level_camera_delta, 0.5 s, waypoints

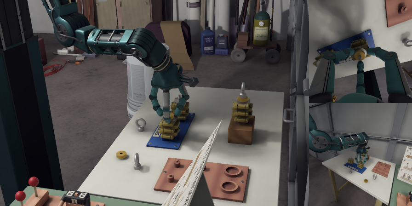R 13 556 1134, 0 100 0, -92 0 -39, 39, tips 0 -28 153, 24 14 153, -24 14 153. Base. Camera 647, -2 42 91, 100 5 0

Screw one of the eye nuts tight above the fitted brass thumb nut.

R474465483500483500499i500500500m500500500 B500500500
